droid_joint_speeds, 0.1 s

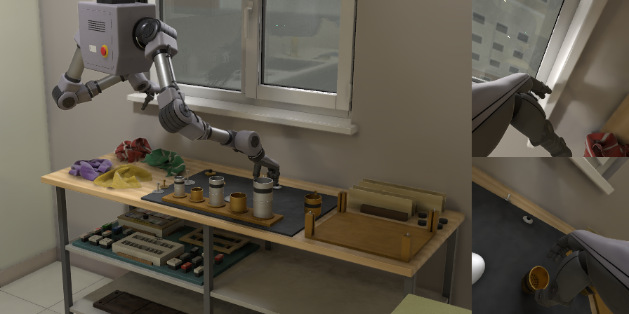R joints -29 41 100 31 -32 11, 336 -479 103, 0 0 -100, 100 1 0, 62, tips 15 8 124, 24 85 125, 5 85 125, -11 40 66, -27 38 60. L joints -22 24 139 155 72 -163, 380 338 286, 21 56 -81, -94 -10 -31, 96, tips 15 12 123, 26 -105 124, 5 -106 125, -16 -106 122, -40 -102 103. Torso joints 646. Base. Camera -1423 -2331 970, 63 72 -28, 76 -65 1

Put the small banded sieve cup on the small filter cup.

[0.00, 0.00, 0.00, 0.00, 0.00, 0.00, 0.35, 0.000, 0.000, 0.000, 0.000, 0.000, 0.000, 0.000, 0.000, 0.000, 0.000, 0.000, 0.000, 0.000, 0.000, 0.000, 0.00, 0.00, 0.00, 0.00, 0.00, 0.00, 0.00, 0.000, 0.000, 0.000, 0.000, 0.000, 0.000, 0.000, 0.000, 0.000, 0.000, 0.000, 0.000, 0.000, 0.000, 0.000, 0.000, 0.000, 0.000, 0.00]
